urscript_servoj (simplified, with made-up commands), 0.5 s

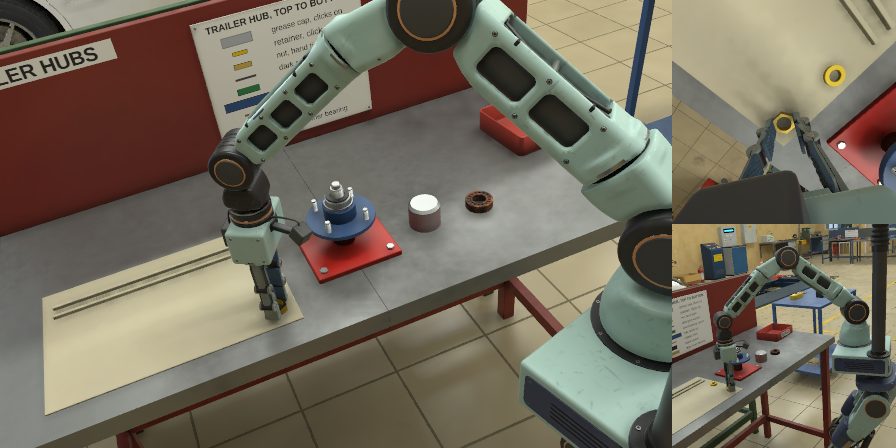R joints -21 44 14 89 -14 47 -1, 504 287 877, 1 0 -100, 68 -74 1, 31. Torso joints 358. Base. Camera -215 567 1619, 68 -39 -62, -59 -80 -13
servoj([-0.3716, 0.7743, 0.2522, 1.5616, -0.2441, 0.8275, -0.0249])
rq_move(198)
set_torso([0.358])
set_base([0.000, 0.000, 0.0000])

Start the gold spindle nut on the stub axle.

servoj([-0.3113, 0.7065, 0.3323, 1.5495, -0.2711, 0.9202, -0.2591])
rq_move(255)
set_base([0.000, 0.000, -0.0001])
